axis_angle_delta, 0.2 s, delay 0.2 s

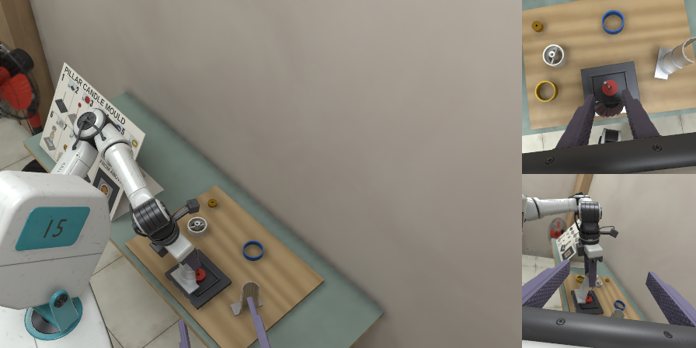R 345 -122 329, 24 97 -10, 95 -21 24, 128. L 390 143 145, 33 9 -94, 26 -97 -1, 45. Camera 126 -575 1291, 36 57 -74, 88 -47 6

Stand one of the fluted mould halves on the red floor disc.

right position: 0.0 0.0 0.0
left position: 0.0 0.1 -0.2; rotation: -0.10 -0.59 0.80 0.2; gripper: 3.9
